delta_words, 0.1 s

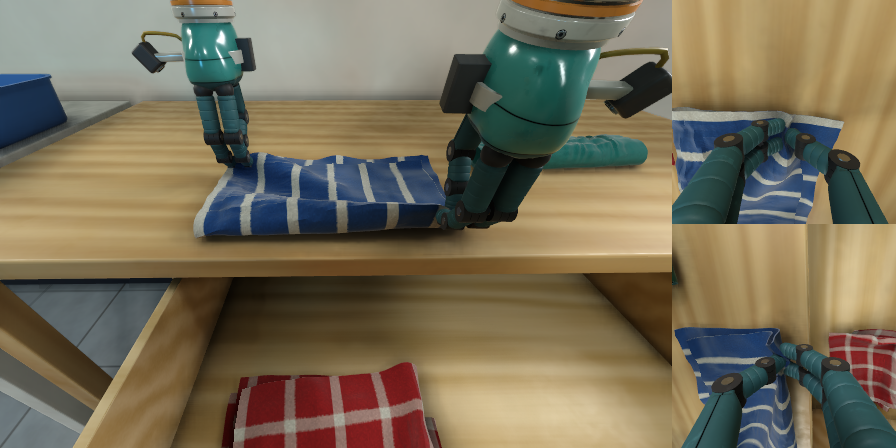R 117 149 217, 0 97 24, -3 24 -97, 0, tips 0 -6 145, 12 3 146, -12 5 146. L -134 154 354, 1 100 0, -4 0 100, 0, tips 0 9 145, 12 -7 147, -12 -7 146. Base. Head 0 38. Camera 971, 0 61 79, 100 0 0

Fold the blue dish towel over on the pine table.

R right 0t500515492i500488494m500488495 L right 1 down 1 away 3 tipaway 0t500485493i500512494m500512495 B500500500
